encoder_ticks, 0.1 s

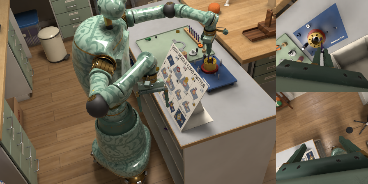R joints 156 77 -125 137 -146 147 -113, 344 -399 283, 10 -40 -91, -96 -26 1, 110. L joints 102 19 -85 64 129 -117 65, 610 136 194, 0 -1 -100, -33 -95 1, 11. Torso joints 282. Base. Camera 512 -1316 1241, -18 71 -68, 98 13 -12
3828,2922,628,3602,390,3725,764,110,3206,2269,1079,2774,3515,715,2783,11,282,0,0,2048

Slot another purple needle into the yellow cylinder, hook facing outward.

3829,2922,628,3602,389,3726,764,110,3192,2270,1080,2777,3497,730,2777,6,282,0,0,2048
